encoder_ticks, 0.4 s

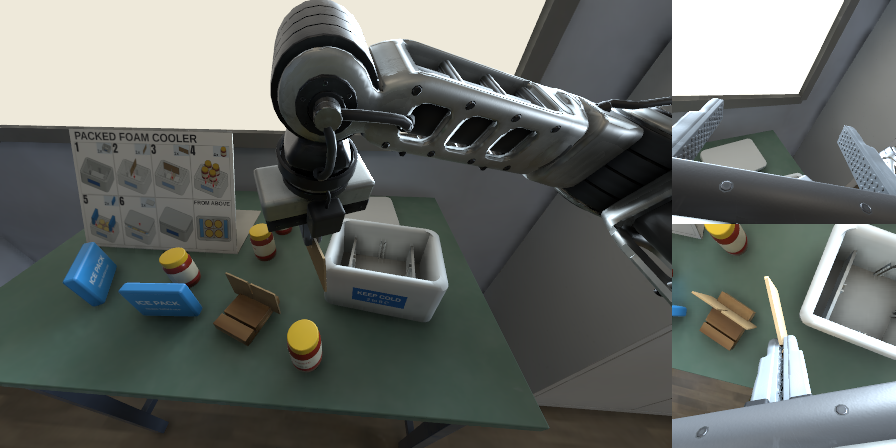R joints 96 8 -74 111 -98 99 75, 356 60 225, 31 15 -94, 43 -90 0, 2. L joints 84 51 -24 127 -105 75 44, 410 139 498, 79 -60 -15, -58 -80 14, 110. Torso joints 377. Base. Camera 125 7 440, 77 6 -64, 8 -100 0
3145,2144,1208,3310,937,3173,2903,2,3003,2628,1770,3494,857,2901,2548,110,377,0,0,2048

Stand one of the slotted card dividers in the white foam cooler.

3189,2275,1162,3324,965,3173,2991,0,3008,2626,1769,3490,859,2904,2548,110,375,0,0,2048
